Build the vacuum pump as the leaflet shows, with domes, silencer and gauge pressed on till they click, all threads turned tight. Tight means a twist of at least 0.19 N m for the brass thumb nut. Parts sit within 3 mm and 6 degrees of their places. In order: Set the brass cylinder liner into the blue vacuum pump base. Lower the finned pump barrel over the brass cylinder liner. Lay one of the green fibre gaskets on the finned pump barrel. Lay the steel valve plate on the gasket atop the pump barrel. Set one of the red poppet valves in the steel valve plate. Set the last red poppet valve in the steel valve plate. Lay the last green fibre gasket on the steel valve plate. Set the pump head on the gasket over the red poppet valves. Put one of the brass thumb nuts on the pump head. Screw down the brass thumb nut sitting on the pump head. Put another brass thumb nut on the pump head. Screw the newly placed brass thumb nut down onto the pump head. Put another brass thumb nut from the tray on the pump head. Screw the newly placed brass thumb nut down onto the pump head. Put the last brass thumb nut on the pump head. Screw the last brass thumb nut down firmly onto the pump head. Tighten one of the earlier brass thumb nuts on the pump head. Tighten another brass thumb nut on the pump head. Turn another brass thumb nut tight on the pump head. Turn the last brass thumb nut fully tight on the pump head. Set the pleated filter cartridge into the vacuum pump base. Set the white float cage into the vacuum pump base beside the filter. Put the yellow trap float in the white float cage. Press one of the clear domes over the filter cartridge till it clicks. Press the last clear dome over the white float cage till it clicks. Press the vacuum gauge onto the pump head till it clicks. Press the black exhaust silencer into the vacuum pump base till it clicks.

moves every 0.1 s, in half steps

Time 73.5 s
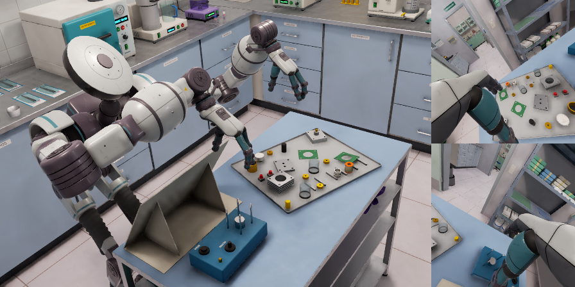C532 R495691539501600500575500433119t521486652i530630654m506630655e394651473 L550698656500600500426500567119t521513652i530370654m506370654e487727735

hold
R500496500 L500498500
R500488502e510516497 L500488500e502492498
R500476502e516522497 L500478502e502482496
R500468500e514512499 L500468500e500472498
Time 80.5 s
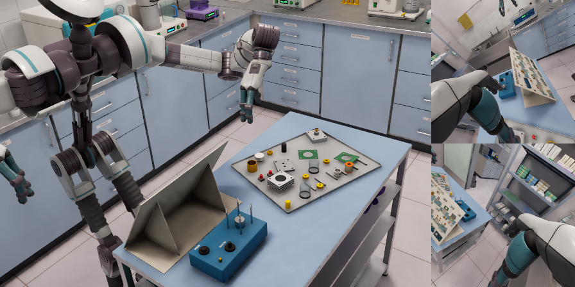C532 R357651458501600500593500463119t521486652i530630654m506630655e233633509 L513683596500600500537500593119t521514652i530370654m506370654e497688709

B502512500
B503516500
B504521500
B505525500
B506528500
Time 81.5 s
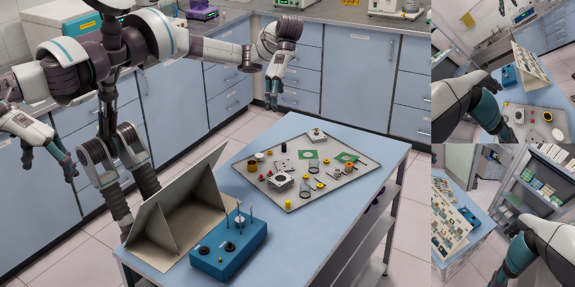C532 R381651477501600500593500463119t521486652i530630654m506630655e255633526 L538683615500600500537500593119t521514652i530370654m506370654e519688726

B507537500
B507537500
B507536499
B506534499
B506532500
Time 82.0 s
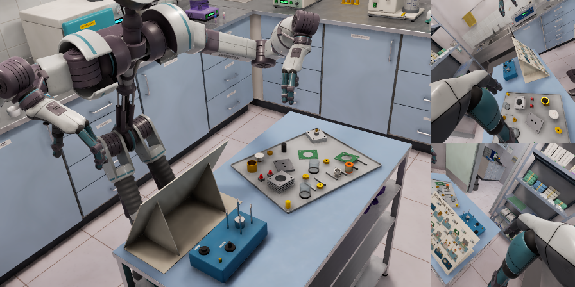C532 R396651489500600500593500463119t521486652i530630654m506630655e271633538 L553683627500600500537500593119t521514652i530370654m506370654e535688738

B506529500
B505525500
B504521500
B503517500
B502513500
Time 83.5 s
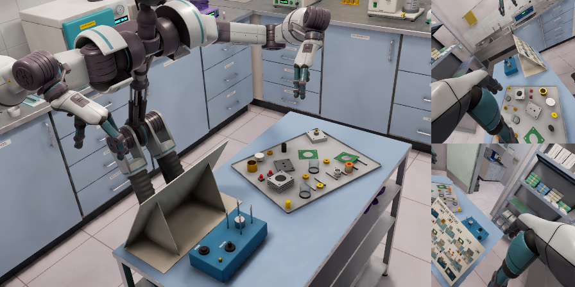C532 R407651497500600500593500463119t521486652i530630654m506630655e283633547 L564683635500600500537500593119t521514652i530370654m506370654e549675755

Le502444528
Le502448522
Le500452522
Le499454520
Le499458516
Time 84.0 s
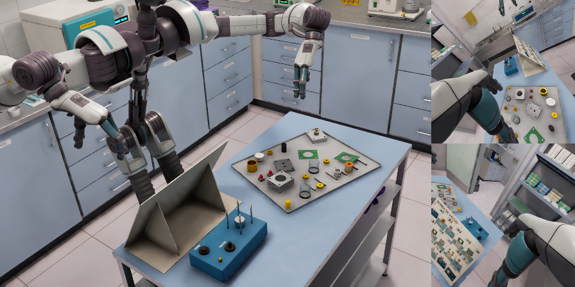C532 R407651497500600500593500463119t521486652i530630654m506630655e283633547 L564683635500600500537500593119t521514652i530370654m506370654e549661761

Le499462514
Le499466512
Le499468510
Le499468508
Le500472506
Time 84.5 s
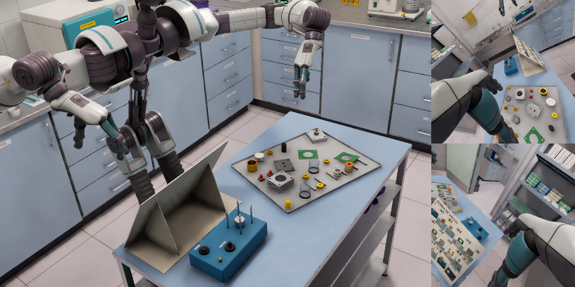C532 R407651497500600500593500463119t521486652i530630654m506630655e283633547 L564683635500600500537500593119t521514652i530370654m506370654e549652764

Le497478508
Le497478508
Le500478504
Le500480504
hold
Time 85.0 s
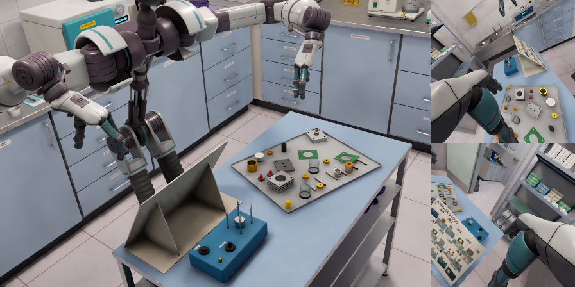C532 R407651497500600500593500463119t521486652i530630654m506630655e283633547 L564683635500600500537500593119t521514652i530370654m506370654e549646765

Le498482506
hold
Le500480502
L500502502
Le498482504
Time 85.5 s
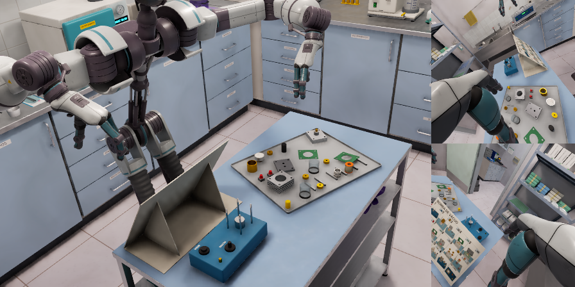C532 R407651497500600500593500463119t521486652i530630654m506630655e283633547 L564683635500600500537500593119t521514652i530370654m506370654e549642766

hold
Le500482500
hold
Le500484500
hold
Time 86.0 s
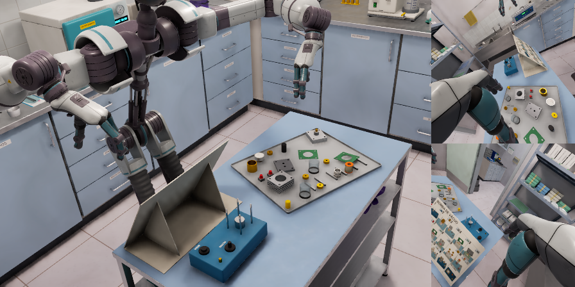C532 R407651497500600500593500463119t521486652i530630654m506630655e283633547 L564683635500600500537500593119t521514652i530370654m506370654e549638766

Le498484504
hold
Le500482500
L500504500500500502500
L500498498e500484500
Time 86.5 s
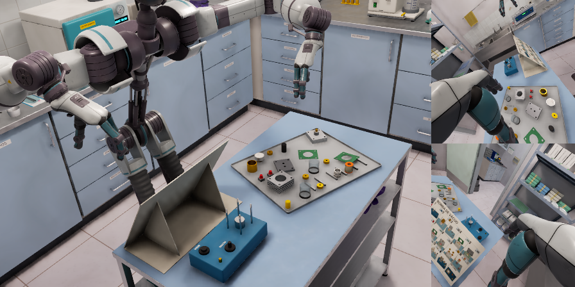C532 R407651497500600500593500463119t521486652i530630654m506630655e283633547 L564683635500600500537500593119t521514652i530370654m506370654e548634766

Le498482504
hold
Le500484502
hold
Le500484500
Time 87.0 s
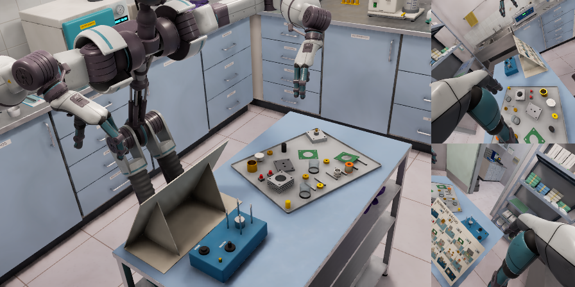C532 R407651497500600500593500463119t521486652i530630654m506630655e283633547 L564683635500600500537501593119t521514652i530370654m506370654e548630767

Le500482500
Le500480500
Le500482500
Re502498500 L500500498e498480500
Le498482498
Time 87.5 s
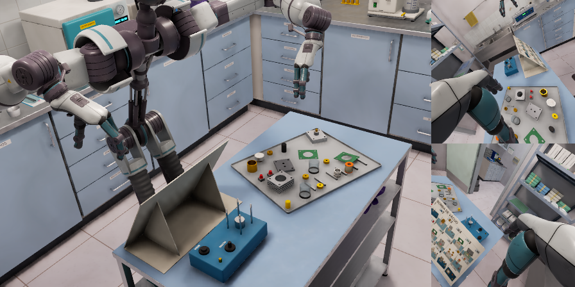C532 R407651497500600500593500463119t521486652i530630654m506630655e283632548 L564683635500600500537500593119t521514652i530370654m506370654e548625766

hold
Le498492500
hold
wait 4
Li501500500m501500500
Li503500500m502500500
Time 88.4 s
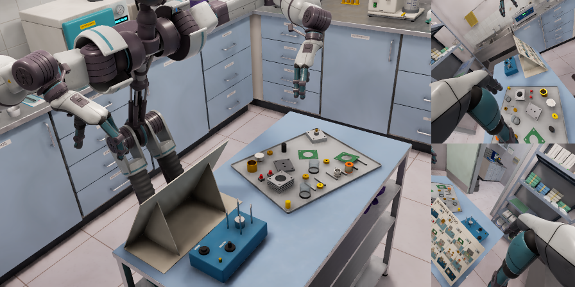C532 R407651497500600500593500463119t521486652i530630654m506630655e283632548 L564683635500600500537500593119t521514652i530371654m506370654e548623766

Lm503500500
Li503499500
hold
hold
hold
L486516497500504500500i500503501m500501500
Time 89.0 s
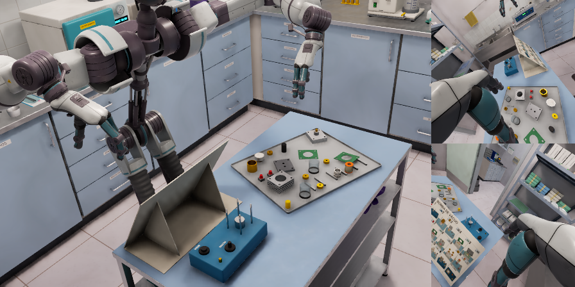C532 R407651497500600500593500463119t521486652i530630654m506630655e283632548 L564683635500600500537500593119t521514652i534370654m509370654e548623766

L470536492500510500500t500496501i500507501m500504500
L457556487500514500500t500493501i500510501m500508500
L447570484500518500500t500490501i500510500m500510500
L439578484500520500500t500490501i500510500m500511500
L437578482500522500500t500490500i500510500m500511500
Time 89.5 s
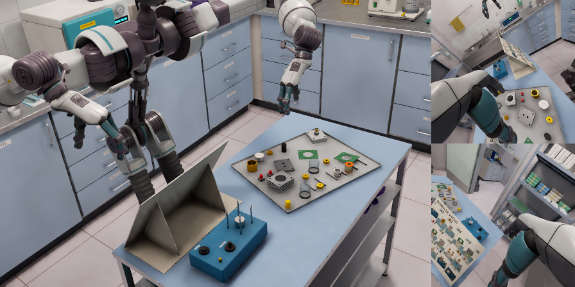C532 R407651497500600500593500463119t521486652i530630654m506630655e283632548 L550701631500600500551500586098t522502653i534385655m509383654e551624761

L437578482500522500500t500489500i500510500m500511500
L439580482498520500500t500489500i500510500m500511500
L439580484498520500500t500490500i500511500m500511500e525502454
L437578484500522500500t500489500i500511500m500511500e530500442
L437578482500522500500t500490500i500504500m500506500e530508436
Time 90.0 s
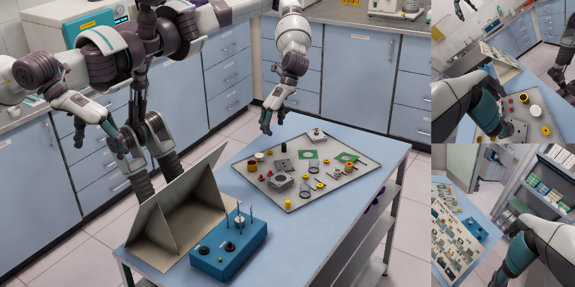C532 R407651497500600500593500463119t521486652i530630654m506630655e283632548 L533722626500600500568499573064t522486653i534402655m509400654e558624748

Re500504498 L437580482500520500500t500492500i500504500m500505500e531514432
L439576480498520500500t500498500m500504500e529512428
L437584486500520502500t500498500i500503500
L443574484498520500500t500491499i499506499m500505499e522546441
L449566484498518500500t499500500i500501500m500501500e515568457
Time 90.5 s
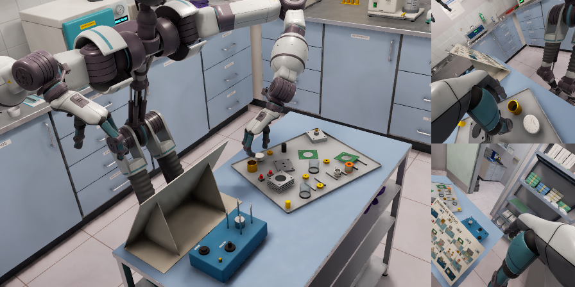C532 R407651497500600500593500463119t521486652i530630654m506630655e283633547 L516743621501600500581500559050t522477653i533407654m509406654e566631729

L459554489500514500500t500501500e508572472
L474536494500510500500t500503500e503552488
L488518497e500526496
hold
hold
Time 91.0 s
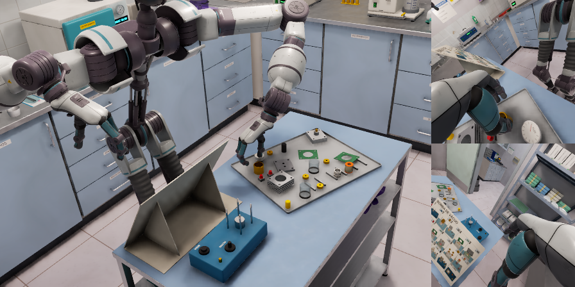C532 R407651497500600500593500463119t521486652i530630654m506630655e283633547 L512750620500600500584500554053t521479653i534405655m509405654e567642725

hold
L515494493
L529490484
L531498480
L523508484
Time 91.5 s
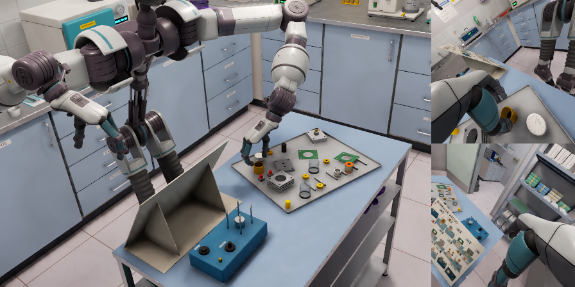C532 R407651497500600500593500463119t521486652i530630654m506630655e283633547 L517749617500600500584500554053t521479653i534405655m509405654e567643724

L515510491
hold
hold
hold
L498512500
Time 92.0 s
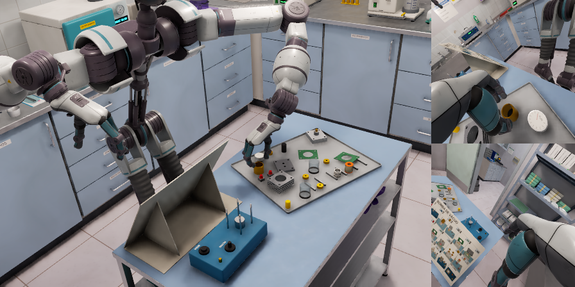C532 R407651497501600500593500463119t521486652i530630654m506630655e283633547 L518750616500600500584500554053t521479653i534405655m509405654e568643723

L496526500e503506492
L498528502500500502500e501510492
L498522500e500510494
L498520500e501510492
L500518502
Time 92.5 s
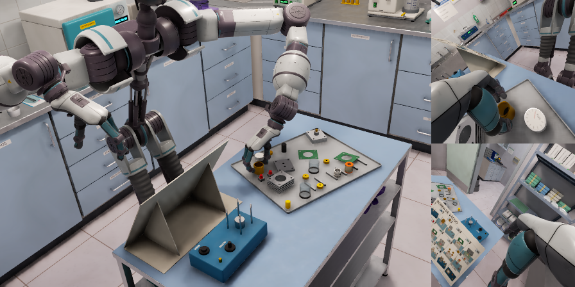C532 R407651497500600500593500463119t521486652i530630654m506630655e283633547 L517757616499600500584501554053t521479653i534405655m509405654e568646721

L502508500
L500502500
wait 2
Lt500498500i500502500m500502500
Lt500495500i500506500m500505500
Lt500495500
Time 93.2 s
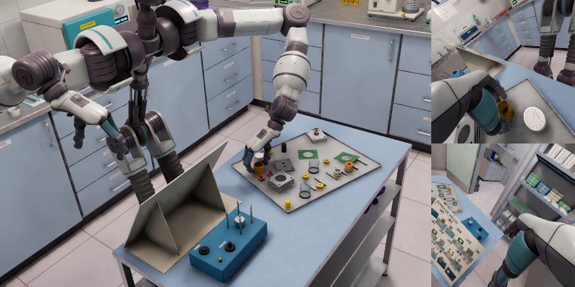C532 R407651497500600500593500463119t521486652i530630654m506630655e283633547 L517758616500600500584501554049t521477653i534408655m509407654e568647721

Lt500496500i500506500m500505500
Lt500496500i500506500m500505500
Li500506500m500505500
Lt500496500i500506500m500505500
Lt500501500i500506500m500505500
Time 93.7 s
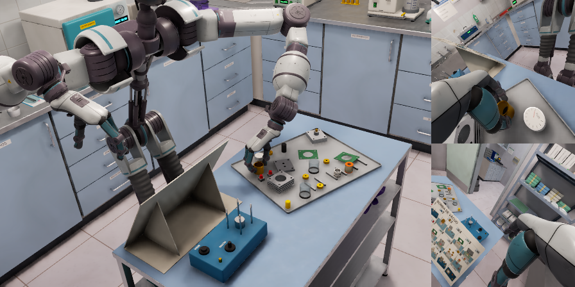C532 R407651497500600500593500463119t521486652i530630654m506630655e283633547 L517758616500600500584501555037t522473653i534416655m509414654e568647721

Lt500498499i500502499m500501499
Lt501490498i499504498m500503498
Lt501482497i499506498m500505498
Lt501481496i499508498m500507498
Li499509498
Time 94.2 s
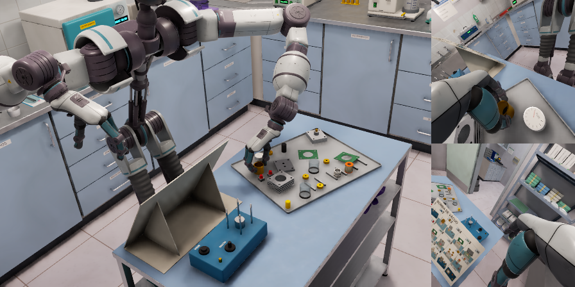C532 R407651497500600500593500463119t521486652i530630654m506630655e283633547 L517758616500600500584501555033t522470653i534417655m509416654e568647721

L500500500i499510498m500508498
hold
hold
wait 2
L500478498
L503456492500502500500
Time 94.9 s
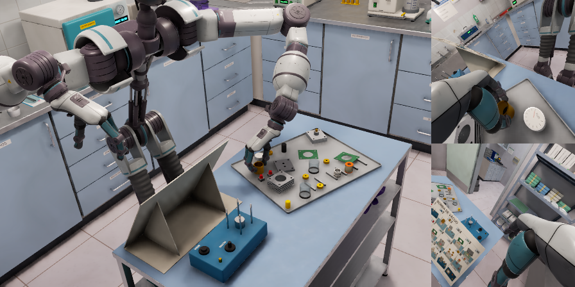C532 R407651497500600500593500463119t521486652i530630654m506630655e283633547 L517756616499600500584501554033t522470653i534418655m509416654e568646721

L510442467498510500500e505476478
L514440441500520500500
L522448419500526500500
L524460407502530500500e511494399
L523466403502532500500e508496386
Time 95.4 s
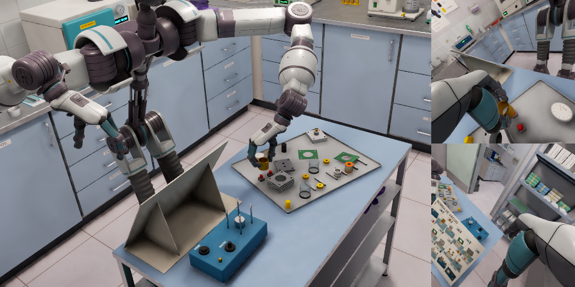C532 R407651497500600500593500463119t521486652i530630654m506630655e283633547 L522742600499600500593501538033t521470653i534418655m509416654e570642706

L521464401500532500500e502496386
L513466405500532500500e496498385
L507462404500534498500e490496383
L497464404500536498500e482496380
L489464401500536500500e474494376
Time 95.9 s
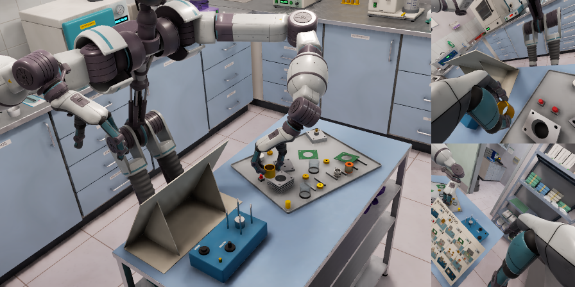C532 R407651497500600500593500463119t521486652i530630654m506630655e283633547 L525733574499600500600501507033t521470653i534418655m509416654e569642675

L481464402500534500500e468494380
L474468406500534498500e462496381
L464468409498534498500t502483496e456494383
L456468413498536498500e448492384
L448472414500536498500e440494386
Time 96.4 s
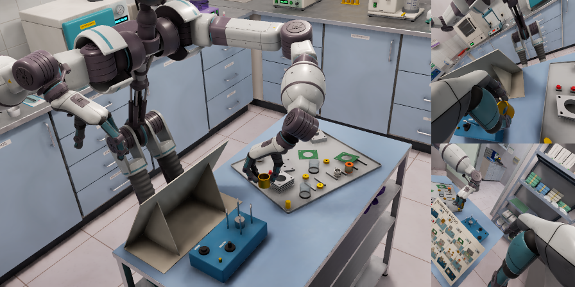C532 R407651497500600500593500463119t521486652i530630654m506630655e283633547 L517724548498600500596502473033t522470653i534418655m509416654e558641642

L441476418500534498500e434496387
L435480421500532500500e431498397
L435480423498532500500e424498403
L437492430498530498500e420504408
L444506438498526498500e423512421
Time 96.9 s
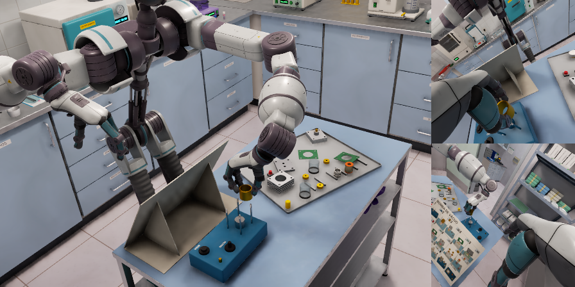C532 R407651497500600500593500463119t521486652i530630654m506630655e283633547 L500718527498600500584502445033t522470653i534418655m509416654e538641614

L464524463500516498500e449530452
L487532485500506498500e479542483
L500526498498502500500e496536500
L502514502e502524504
Le502516504
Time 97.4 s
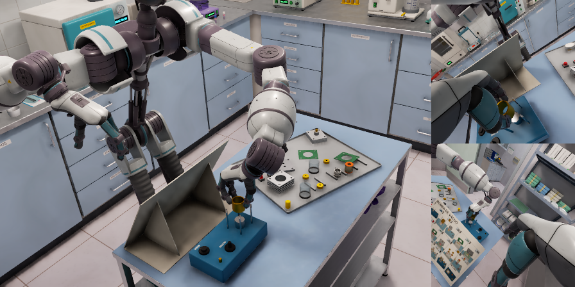C532 R407651497500600500593500463119t521486652i530630654m506630655e283633547 L496724522498600500579502439033t522470653i534418655m509416654e531649608

L498502502
hold
hold
hold
hold
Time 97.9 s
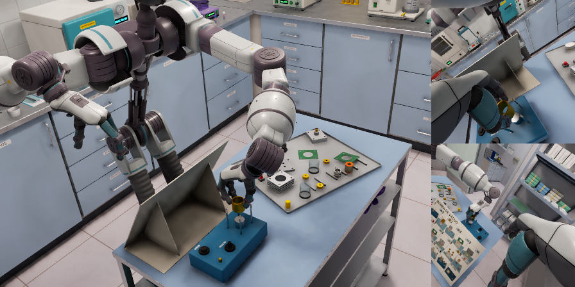C532 R407651497501600500593500463119t521486652i530630654m506630655e283633547 L495725522498600500579501439033t522470653i534418655m509416654e531651608

L500500500
hold
L500502500
L500506498502500500500
L500510498
